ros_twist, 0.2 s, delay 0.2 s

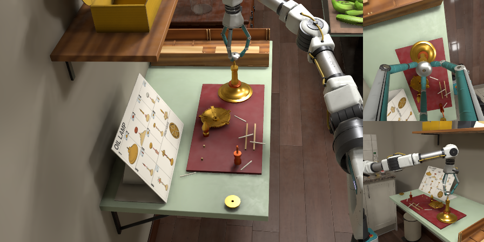R 404 -790 1029, 0 1 -100, -67 74 1, 40, tips 0 -25 199, 23 14 199, -23 14 199. Base. Camera 384 891 2134, 12 -75 -65, -99 -8 -10

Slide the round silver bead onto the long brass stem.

twist: {linear: {x: -0.002, y: -0.002, z: 0.002}, angular: {x: 0.00, y: 0.00, z: 0.00}}
gripper: {position: 0.025}
thumb: {thumb_x: 0.000, thumb_y: 0.000, thumb_z: 0.000}
index: {index_x: 0.000, index_y: 0.000, index_z: 0.000}
middle: {middle_x: 0.000, middle_y: 0.000, middle_z: 0.000}
cmd_vel: {linear: {x: 0.000, y: 0.000}, angular: {z: 0.00}}
